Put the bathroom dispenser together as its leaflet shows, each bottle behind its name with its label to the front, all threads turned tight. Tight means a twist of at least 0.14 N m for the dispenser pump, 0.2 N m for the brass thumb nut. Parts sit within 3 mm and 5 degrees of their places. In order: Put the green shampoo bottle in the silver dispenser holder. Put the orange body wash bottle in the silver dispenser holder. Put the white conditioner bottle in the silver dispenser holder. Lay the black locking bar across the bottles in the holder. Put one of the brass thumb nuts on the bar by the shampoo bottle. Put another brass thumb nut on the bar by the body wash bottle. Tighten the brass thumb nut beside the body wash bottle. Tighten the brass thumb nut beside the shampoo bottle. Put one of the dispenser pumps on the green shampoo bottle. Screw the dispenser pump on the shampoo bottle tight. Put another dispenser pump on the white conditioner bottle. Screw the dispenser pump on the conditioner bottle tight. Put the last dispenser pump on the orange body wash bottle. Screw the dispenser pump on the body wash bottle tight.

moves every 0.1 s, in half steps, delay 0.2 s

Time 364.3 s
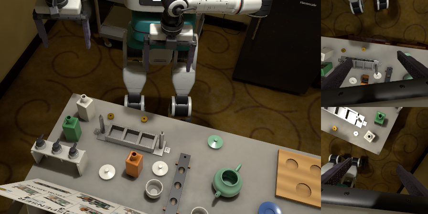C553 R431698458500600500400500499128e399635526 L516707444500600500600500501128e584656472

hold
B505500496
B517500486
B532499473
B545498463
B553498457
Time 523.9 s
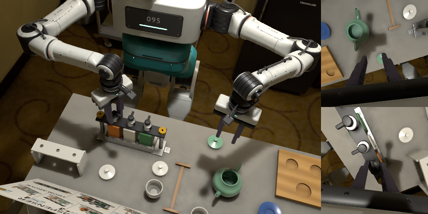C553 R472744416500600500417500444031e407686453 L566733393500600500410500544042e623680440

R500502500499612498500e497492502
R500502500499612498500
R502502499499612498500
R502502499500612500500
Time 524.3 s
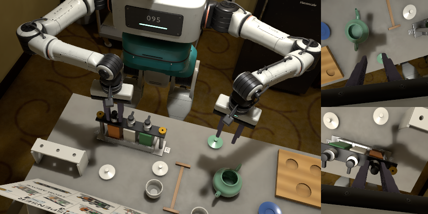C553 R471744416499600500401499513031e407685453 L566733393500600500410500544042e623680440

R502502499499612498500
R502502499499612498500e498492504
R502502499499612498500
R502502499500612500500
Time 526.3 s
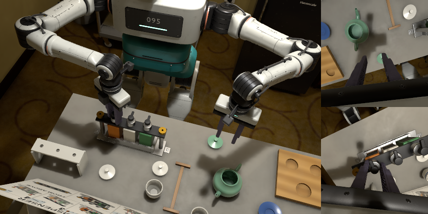C553 R471744416500600500569500427031e406680454 L566733393500600500410500544042e623681439

R502500499500502500515
hold
hold
hold
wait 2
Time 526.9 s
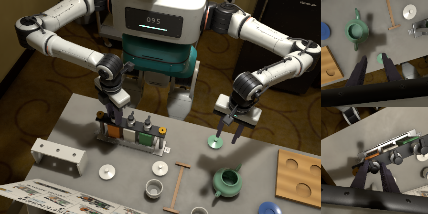C553 R471744416500600500567500426043e406680454 L566733393500600500410500544042e623681439

hold
hold
R500460500
R499420503
R491404512
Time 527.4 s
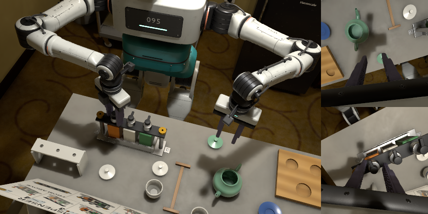C553 R472744416500600500567500426046e406680454 L566733393500600500410500544042e623681439

R483412526
R470428545
R460446560
R463464556e462470543
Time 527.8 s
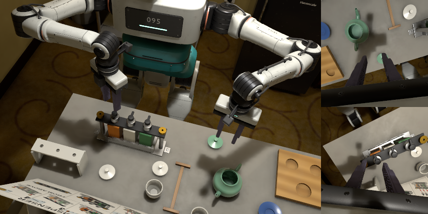C553 R470726419500600499567499426046e406672456 L566733393500600500410500544042e623681439

R471476542e472466539
R485488522
R495496507
hold
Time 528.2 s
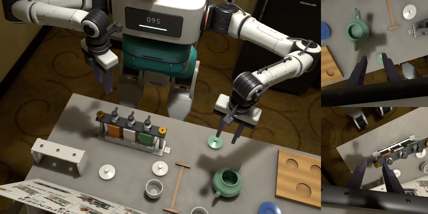C553 R462716431500600499567499426046e398665465 L566733393500600500410500544042e623681439

hold
hold
hold
hold
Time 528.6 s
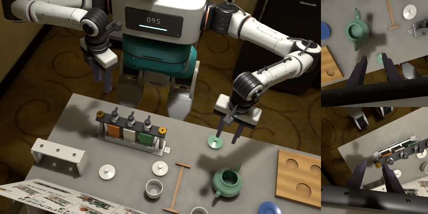C553 R462716431500600500567500426046e397665466 L566733393500600500410500544042e623681439

hold
hold
hold
hold
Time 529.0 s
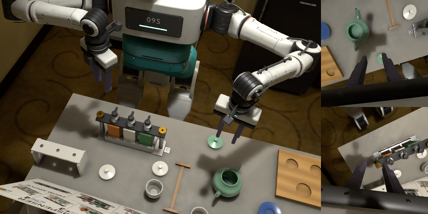C553 R462716431500600500567500426046e397665466 L566733393500600500410500544042e623681439

hold
hold
hold
hold
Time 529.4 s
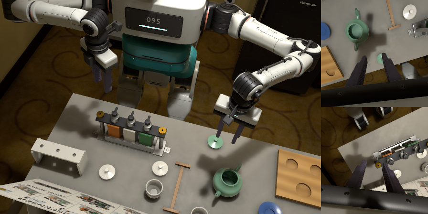C553 R462716431500600500567500426046e397665466 L566733393500600500410500544042e623681439

done
